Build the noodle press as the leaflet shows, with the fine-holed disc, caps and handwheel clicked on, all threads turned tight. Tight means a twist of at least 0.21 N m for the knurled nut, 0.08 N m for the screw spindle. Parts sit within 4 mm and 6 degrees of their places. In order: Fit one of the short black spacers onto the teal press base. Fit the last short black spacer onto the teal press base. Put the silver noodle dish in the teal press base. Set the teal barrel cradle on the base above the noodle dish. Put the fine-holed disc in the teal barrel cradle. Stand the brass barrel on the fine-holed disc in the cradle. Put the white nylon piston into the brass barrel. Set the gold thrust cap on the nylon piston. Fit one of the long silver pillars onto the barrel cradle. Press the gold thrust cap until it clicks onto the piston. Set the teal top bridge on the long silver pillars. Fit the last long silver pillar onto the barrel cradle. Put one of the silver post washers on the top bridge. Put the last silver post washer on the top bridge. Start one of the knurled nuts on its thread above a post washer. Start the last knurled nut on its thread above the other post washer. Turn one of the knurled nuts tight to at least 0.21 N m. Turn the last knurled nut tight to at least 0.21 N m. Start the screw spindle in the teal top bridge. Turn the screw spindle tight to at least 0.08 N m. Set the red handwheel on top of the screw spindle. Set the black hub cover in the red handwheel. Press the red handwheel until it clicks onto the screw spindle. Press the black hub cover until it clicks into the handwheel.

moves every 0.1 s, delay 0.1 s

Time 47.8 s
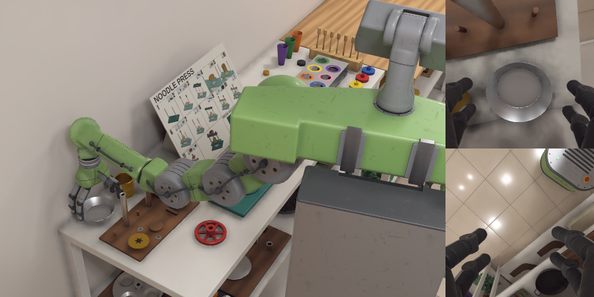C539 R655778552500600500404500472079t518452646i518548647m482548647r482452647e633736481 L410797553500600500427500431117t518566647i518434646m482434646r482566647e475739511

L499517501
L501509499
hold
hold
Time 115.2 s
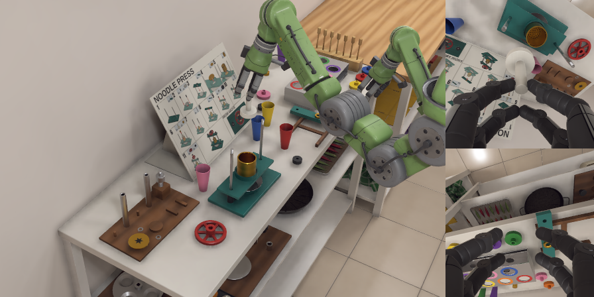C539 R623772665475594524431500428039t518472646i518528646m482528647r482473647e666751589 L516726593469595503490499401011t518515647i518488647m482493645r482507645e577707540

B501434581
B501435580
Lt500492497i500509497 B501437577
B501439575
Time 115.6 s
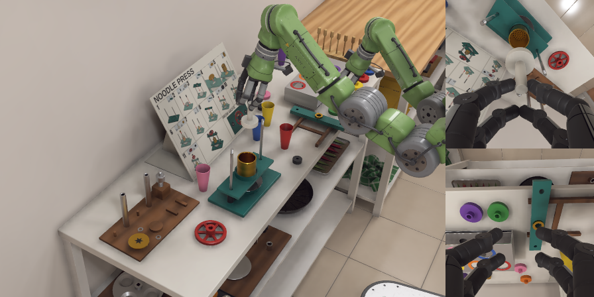C539 R604772675470594517450500414039t518472646i518528646m482528647r482473647e664751612 L517726580469595495514499401011t518515647i518488647m482493645r482507645e589707544

B501441572
B501444569
B500447565
B500451560
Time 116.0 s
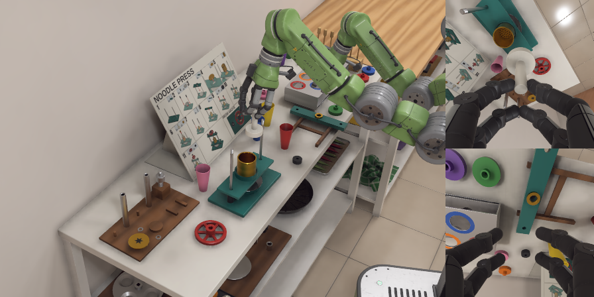C539 R585772680467594510469500405039t518472646i518528646m482528647r482473647e657751631 L520726569471595489534499406011t518515647i518487647m482493645r482507645e598707549

B500456554
B500461548
B499466542
B499471537
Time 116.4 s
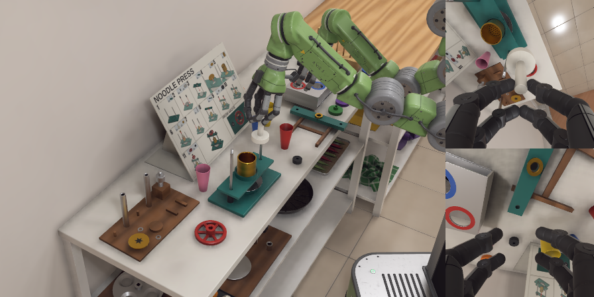C539 R570772682466594505485500401039t518472646i518528646m482528647r482473647e649751645 L524726562473595484549499413011t518515647i518487647m482493645r482507645e604707554

B499476530
B499481523
B500487516
B500492509
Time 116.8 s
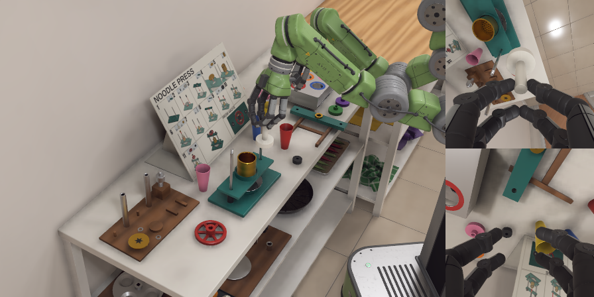C539 R562772681466594502494500400039t518472646i518528646m482528647r482473647e644751651 L527726557475595482557499418011t518515647i518487647m482493645r482507645e608707557

hold
hold
hold
hold
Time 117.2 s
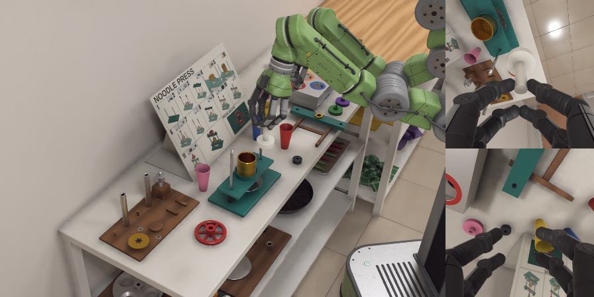C539 R560772681466594501496500400039t518472646i518528646m482528647r482473647e643751653 L527726557475595481558499419011t518515647i518487647m482493645r482507645e608707558

hold
hold
hold
hold
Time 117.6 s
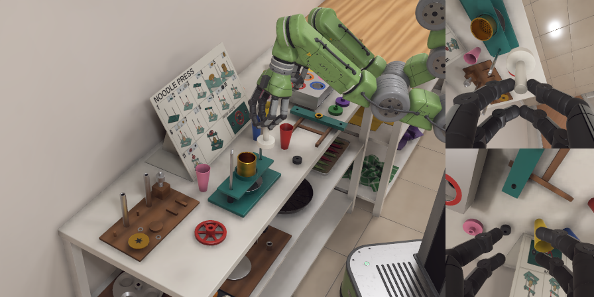C539 R560772681466594501496500400039t518472646i518528646m482528647r482473647e643751653 L527726557475595481558499419011t518515647i518487647m482493645r482507645e608707558

hold
R498499510 L501505506500502500500
R495500523 L500513515500505500500e502506506
R491501538 L498521525500507500500
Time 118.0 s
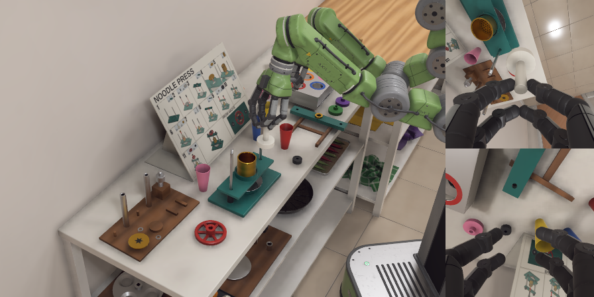C539 R560772683466594501496500400039t518472646i518528646m482528647r482473647e642751654 L527727557475595482557499418011t518515647i518487647m482493645r482507645e608708558

R488502549500499500500 L496527532501508500500
R486503555 L496533535501508500500
R486505557 L496536534500506501500
R488507557 L498534526500504501500
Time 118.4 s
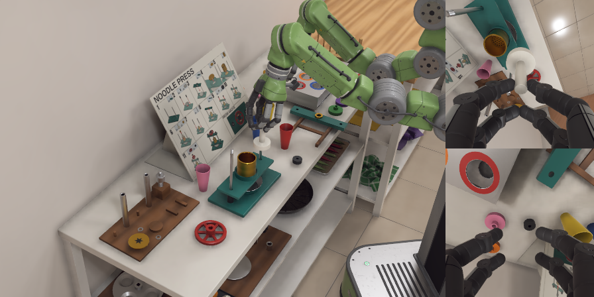C539 R555773702466594500497499400039t518472646i518528646m482528647r482473647e633748663 L525738570473595485548500412011t518515647i518487647m482493645r482507645e609714563

R489509556 L500529517501503501500
R489513555 L501521507
R489516555 L502514502
R490520554 L501506499
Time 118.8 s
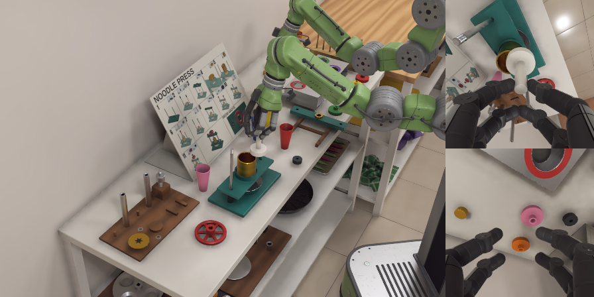C539 R549778726466594500497499400039t518472646i518528646m482528647r482473647e625744677 L524751578472595486544500410011t518515647i518487647m482493645r482507645e610722566

R491524552 L501501499
R492527547502500501500
R493527541 L502499499
R496523529
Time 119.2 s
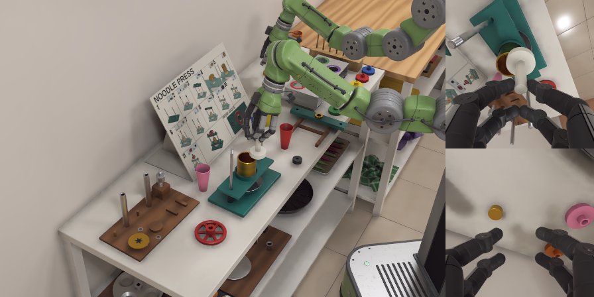C539 R545788748466594500497499400039t518472646i518528646m482528647r482473647e618737691 L524753579472595486544500410011t518515647i518487647m482493645r482507645e610723566

R498517517
R500509507
hold
hold
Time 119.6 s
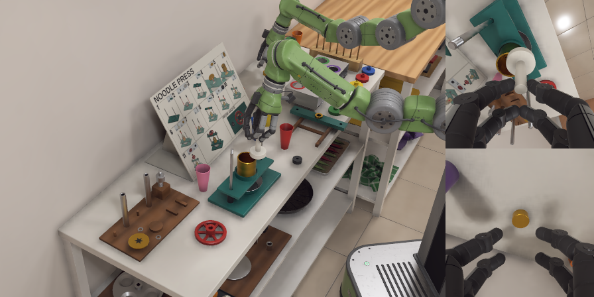C539 R543796757466594500497499400039t518472646i518528646m482528647r482473647e615731697 L524753579472595486544500410011t518515647i518487647m482493645r482507645e610723566

hold
hold
hold
R500508498e498506501 L494502502500500499500
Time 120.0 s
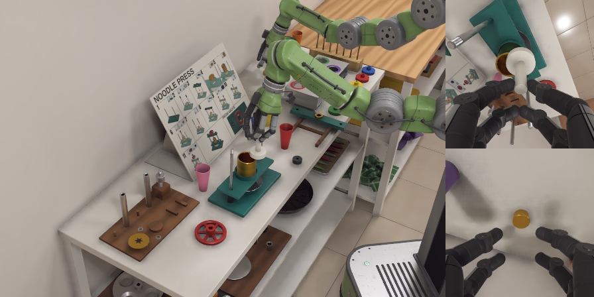C539 R543796757466594501497500400039t518472646i518528646m482528647r482473647e615732697 L524753578472595486544500410011t518515647i518487647m482493645r482507645e610723566

R499517496 L486505504
R499520496 L482507505
R499513499 L483506505
R502508499 L491507502
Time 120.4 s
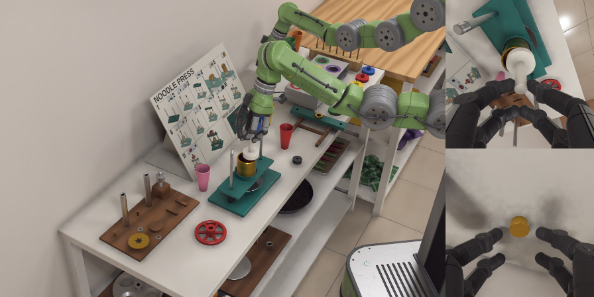C539 R542802756466594501497500400039t518472646i518528646m482528647r482473647e615734697 L518755580473595486544499410011t518515647i518487647m482493645r482507645e606721568

R503501499 L499505500
L502506499
L502507499
L501509499
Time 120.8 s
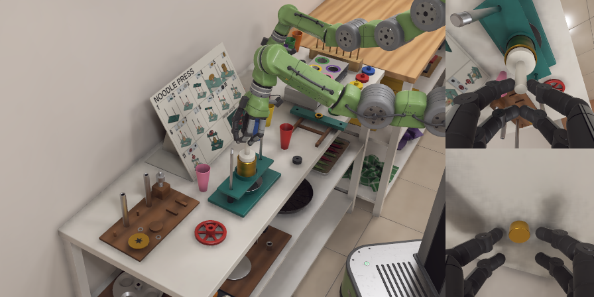C539 R543803756466594501497500400039t518472646i518527646m482528647r482473647e615734697 L516758581473595486544500410011t518515647i518487647m482493645r482507645e604721568

Ri500501501 L501509499
Li500511496
hold
hold
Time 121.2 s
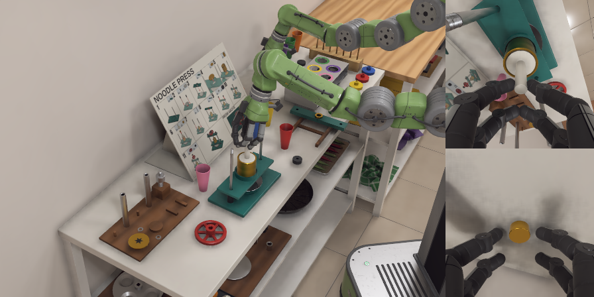C539 R543803756466594501497500400039t518472646i518528646m482528647r482473647e615734697 L516761581473595486544500410011t518515647i518487647m482493645r482507645e605723568

hold
Rt500502500i500498500m500497500r500504500
Rt500508500i500492500m500491500r500509500
Rt500512500i500488500m500488500r500513500
R501500499t500511500i500488500m500489500r500506500
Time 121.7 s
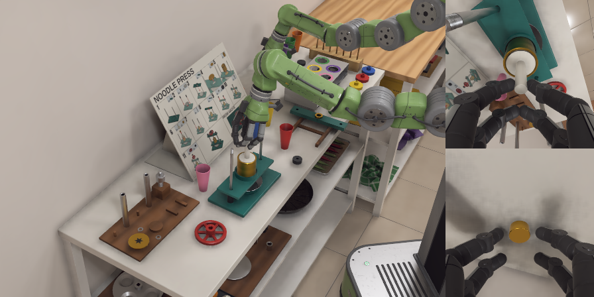C539 R543803756466594501497500400036t518475646i518527647m482525647r482476647e615734697 L516761581473595486544500410011t518515647i518487647m482493645r482507645e605723568

Rt500505500i500495500m500494500r500506499
Rt500501499i500497499m500498499
Rt500505498i500491497m500494497r500509497
Rt500507497i500488496m500492496r500510496
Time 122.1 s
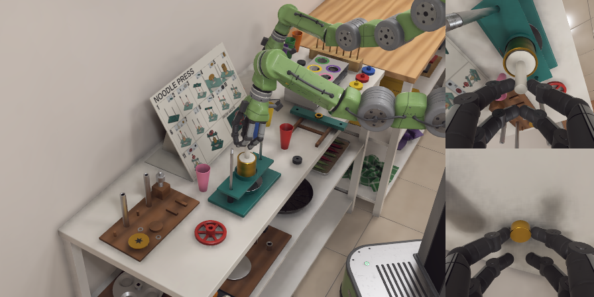C539 R543803756466594501497500400023t518482647i518521647m482515647r482485647e614734697 L516761581473595486544500410011t518515647i518487647m482493645r482507645e605723568

Ri500489496
Rt500508498i500488497m500496499
hold
hold
L502503499
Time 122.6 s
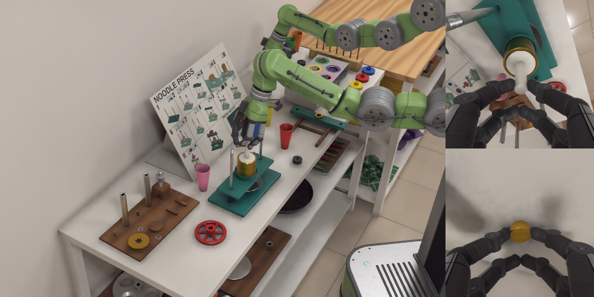C539 R543803756466594501497500400021t518483647i518520647m482508644r482493643e615734697 L516761581473595486544500410011t518515647i518487647m482493645r482507645e605723568

L501508499
L501513499
L501516500
L502518500
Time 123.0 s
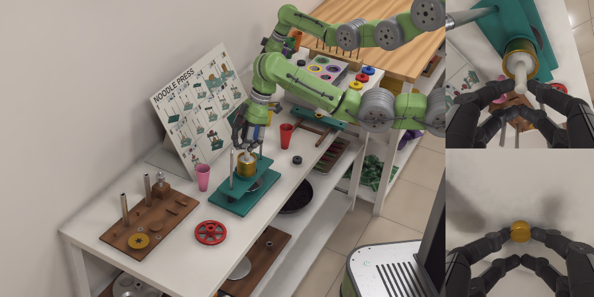C539 R543803756466594501497500400021t518483647i518520647m482508644r482493643e615734697 L516765581473595486544500410011t518515647i518487647m482493645r482507645e605724568

L502517500
L502512499
L501508499
hold
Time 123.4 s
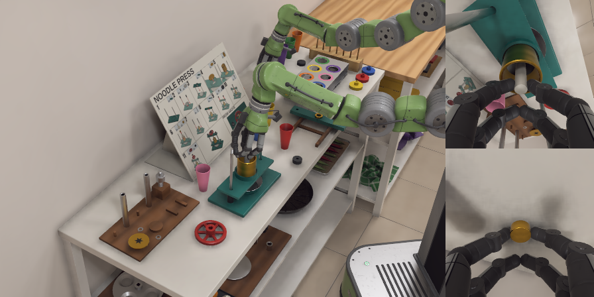C539 R543803756466594501497500400021t518483647i518520647m482508644r482493643e615734697 L516771581473595486544500410011t518515647i518487647m482493645r482507645e606727568

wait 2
Lt500495498i500508497m500503499r500497499
Lt500498499i500503499m500501499r500499499
Lt500501500i500499500m500499500r500501500
Lt500501500
Lt500502500i500498500m500498500r500502500
Lt500502500i500498500m500497500r500503500
Lt500505500i500494500m500492501r500508501
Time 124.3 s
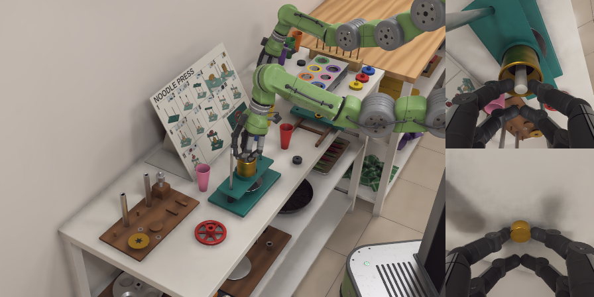C539 R543803756466594501497500400021t518483647i518520647m482508644r482493643e614734697 L516773581473595486544500410015t518517647i518486647m482492645r482508645e606728567

Lt500503499m500491501r500510501
Lm500492501
Lm500495501r500505501
Lm500497501
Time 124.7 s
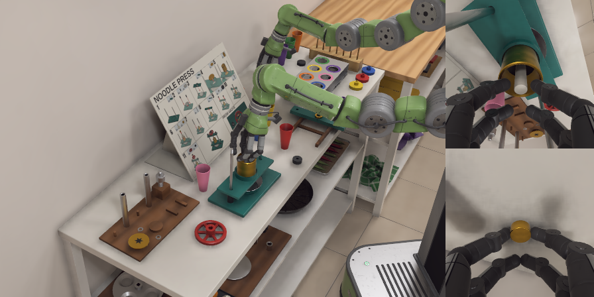C539 R543803756466594501497500400021t518483647i518520647m482508644r482493643e614734697 L516773581473595486544500410024t518520646i518481647m482484646r482517646e606728567

Li500499499
Lr500501500
Lm500499500
hold
R501499499 L502498499
R501494499 L502489499
R501487498 L502479499
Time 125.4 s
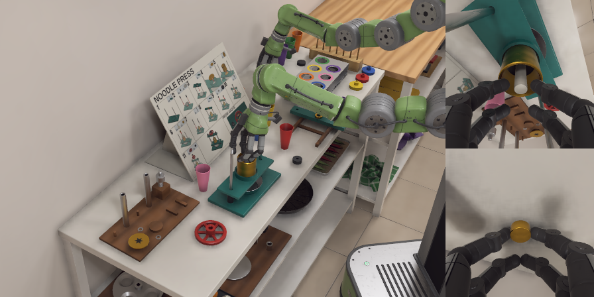C539 R543803756466594501497500400021t518483647i518520647m482508644r482493643e614734697 L516772581473595486544500410025t518520646i518480646m482480647r482520646e606728567

R502482492t500505498i500492498m500502501r500499501 L503474496
R503480483t500504498i500494498m500504501r500497502 L506475489
R503476470 L512480475
R502471459t500505498i500493498m500501501r500499501 L517485461499499501500
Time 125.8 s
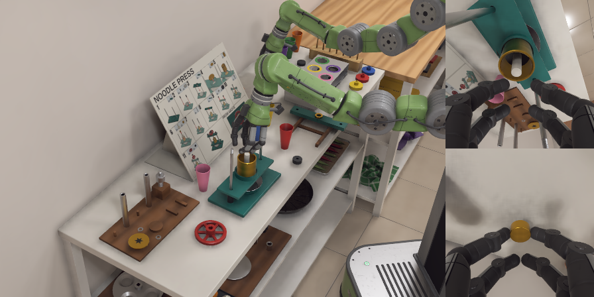C539 R543797752466594502497500400022t518482647i518520647m482510644r482492644e616737694 L517762578472595486544500410025t518520646i518480646m482480647r482520646e606725567

R503469451t500506498i500492498m500499500r500501500 L520493449499498501500
R503469448499500500500t500507498i500491497m500497499r500502499 L519500443499496501500
R504472446t500507497i500490496m500496498r500503498 L513508440499493502500
R504475445499500499500t500508497i500488496r500503498 L507513440498491503500
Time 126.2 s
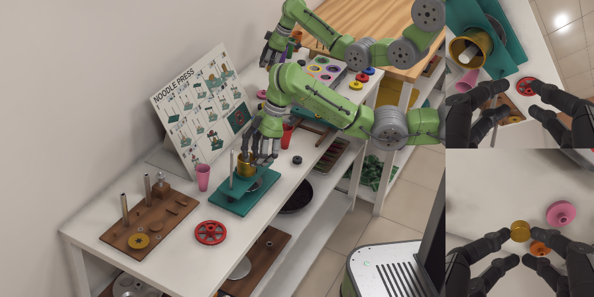C539 R544784732465594502496501400021t518483647i518520647m482509644r482492644e621744682 L524760557471594485548500412025t518520646i518480646m482480647r482520646e612731558

R504479444 L502517441498491502500
R504482443 L501518442498492502500
R506486441i500489497 L501516443498493502500
R507489440499499500500 L503513448498495502500
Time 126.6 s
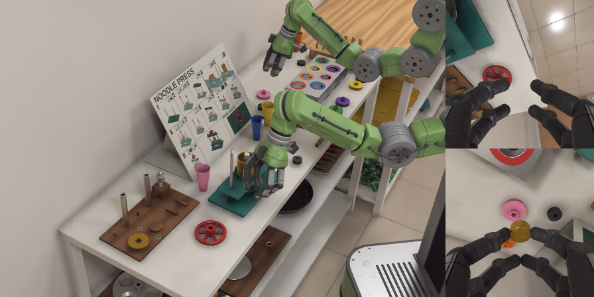C539 R545776709466594502496501400021t518483646i518520647m482508644r482493643e626747669 L525767533470593479558500418025t518520646i518480646m482480647r482520646e615737548

R509492439 L503509460499497502500
R510495440e517507475 L503507473499498501500
R511496441e517506477 L502502486499499501500
R511496442e516505479
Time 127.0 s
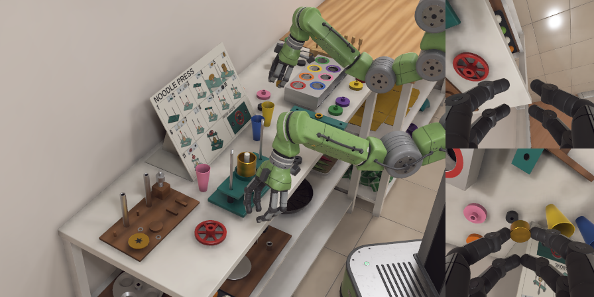C539 R549773684466594502496501400021t518483646i518520647m482508644r482493643e633750657 L526771517470592476561500421025t518520646i518480646m482480647r482520646e617740541

R511495444
R512496449
R510496460
R507498473
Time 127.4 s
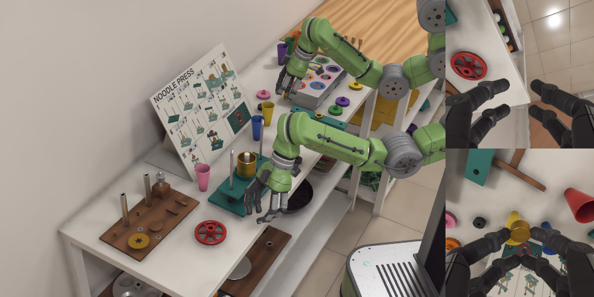C539 R554771662466594502497501400021t518483646i518520647m482508644r482493643e640751649 L526771517469592476561500421025t518520646i518480646m482480647r482520646e617740541

R503499486t500506498i500490497m500500501r500500501
Rt500504499i500493498m500503502r500497502
Ri500494498m500503501
hold
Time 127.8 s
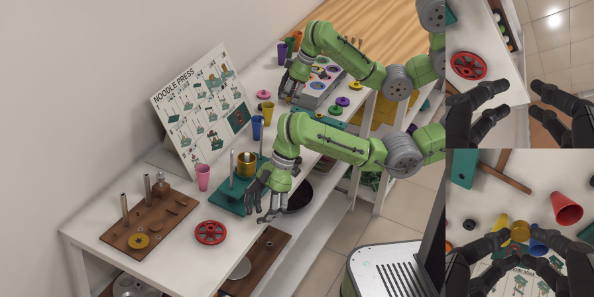C539 R554771657466594502497500400021t518482647i518520647m482509645r482492645e642751648 L526771517469592476561500421025t518520646i518480646m482480647r482520646e617740541

hold
hold
R502497499 L501497500e499496500
R501491499e499493500 L501491500e500488500
R501482500e499485500 L501482500e500480500
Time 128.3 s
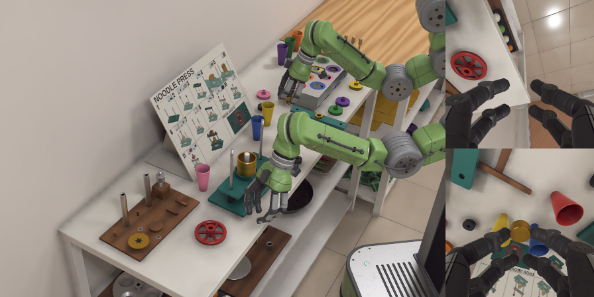C539 R555771657466594501497500400022t518482647i518520647m482511645r482491645e642750648 L526771517469592476562500421025t518520646i518480646m482480647r482520646e617740541

R501475500e498478500 L502475500e499476500
R502472500e499474500 L502472500e498474500
R501472500e498474500 L502472500e498474500
R501475500e499476500 L501475500e499475500
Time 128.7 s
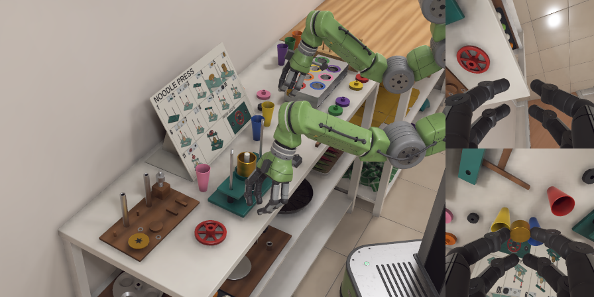C539 R555762657466594501497500400022t518482647i518520647m482511645r482491645e642742648 L526762517469592476561500421025t518520646i518480646m482480647r482520646e617731541

R501482500e501480500 L501483500e500479500
R501491500 L501491500
hold
hold
